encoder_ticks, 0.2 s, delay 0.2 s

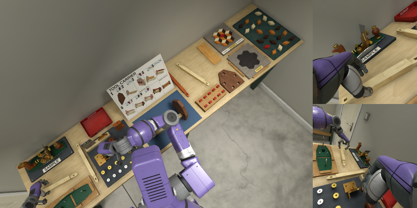R joints 127 19 -67 110 73 -75 52, 460 123 222, 0 21 -98, 73 67 15, 0, tips 21 44 80, 18 46 124, 6 44 74, -10 40 66. L joints 104 72 -59 57 98 -66 -29, 563 558 65, -1 -5 -100, -99 15 0, 40, tips 15 -19 124, 23 -75 125, 6 -74 126, -10 -40 67. Torso joints 331. Base. Camera 124 -84 1349, 33 -16 -93, -60 -79 -8
3493,2260,1283,3298,2873,1191,2641,0,21,44,80,18,46,124,6,44,74,-10,40,66,3228,2869,1381,2691,3158,1300,1723,40,15,-19,124,23,-75,125,6,-74,126,-10,-40,67,331,0,0,2048

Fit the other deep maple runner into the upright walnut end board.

3492,2260,1281,3298,2872,1192,2641,0,21,44,81,17,47,125,6,44,74,-10,40,66,3222,2907,1349,2795,3162,1331,1792,40,15,-19,124,23,-75,125,6,-74,125,-10,-40,67,332,0,0,2048
